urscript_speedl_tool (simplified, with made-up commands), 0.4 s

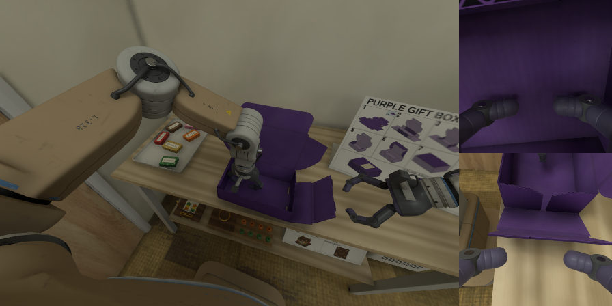R 319 395 207, -63 73 28, 33 -8 94, 49, tips 0 -33 131, 0 33 132. L 57 507 329, 7 99 16, -90 0 43, 29, tips 0 23 130, 0 -22 130. Base. Head 19 45. Camera 519, 0 71 70, 100 0 0

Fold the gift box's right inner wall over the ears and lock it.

right: speedl(in_tool([0.001, -0.001, -0.001, 0.00, 0.00, 0.00]), a=5)
right: rq_move(155)
right: set_thumb([0.000, 0.000, 0.000])
right: set_index([0.000, 0.000, 0.000])
left: speedl(in_tool([0.008, 0.000, 0.038, 0.00, 0.00, 0.00]), a=5)
left: rq_move(194)
left: set_thumb([0.000, 0.003, 0.001])
left: set_index([0.000, 0.006, -0.001])
set_base([0.000, 0.000, 0.000])
set_head([0.00, 0.00])
